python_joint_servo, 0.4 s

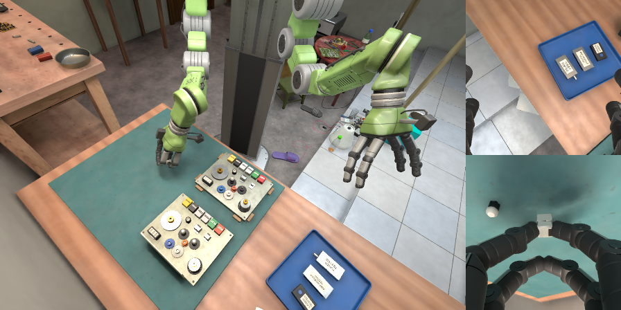R joints -24 -3 55 60 23 -132 28, 549 -103 904, 25 -34 -91, 80 59 0, 7, tips 18 -10 146, 18 13 146, -18 5 143, -18 -5 143. L joints 32 -17 83 73 42 -124 135, 509 469 1120, 53 36 -77, 56 -83 0, 126, tips 18 74 147, 18 -74 147, -18 -74 147, -18 74 147. Torso joints 712. Base. Camera 886 219 1518, -58 -16 -80, -35 93 8
right.servo_j([-0.415, -0.056, 0.956, 1.048, 0.404, -2.298, 0.483])
right.gripper.move(0.007)
right.move_thumb(0.018, -0.010, 0.146)
right.move_index(0.018, 0.013, 0.146)
right.move_middle(-0.018, 0.005, 0.143)
right.move_ring(-0.018, -0.005, 0.143)
left.servo_j([0.550, -0.293, 1.456, 1.282, 0.728, -2.173, 2.364])
left.gripper.move(0.126)
left.move_thumb(0.018, 0.074, 0.147)
left.move_index(0.018, -0.074, 0.147)
left.move_middle(-0.018, -0.074, 0.147)
left.move_ring(-0.018, 0.074, 0.147)
torso.move(0.712)
base.move(0.000, 0.000, 0.000)

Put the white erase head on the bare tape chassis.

right.servo_j([-0.515, -0.095, 0.944, 1.174, 0.405, -2.189, 0.058])
right.gripper.move(0.000)
right.move_thumb(0.018, 0.013, 0.133)
right.move_index(0.018, -0.021, 0.127)
right.move_middle(-0.018, -0.019, 0.128)
right.move_ring(-0.018, 0.019, 0.128)
left.servo_j([0.550, -0.292, 1.455, 1.281, 0.728, -2.172, 2.364])
